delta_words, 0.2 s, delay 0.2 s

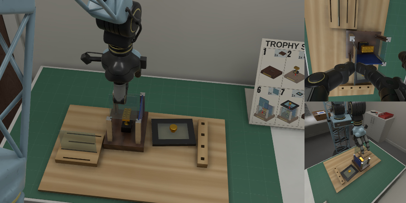R -60 721 768, 0 99 11, 10 -11 99, 0, tips 0 -11 174, 30 95 176, 0 8 177, -30 95 176. Camera 963, 2 70 72, 100 -3 0

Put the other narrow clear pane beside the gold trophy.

R down 10 away 1t500525485i500500500m500460473r500500500
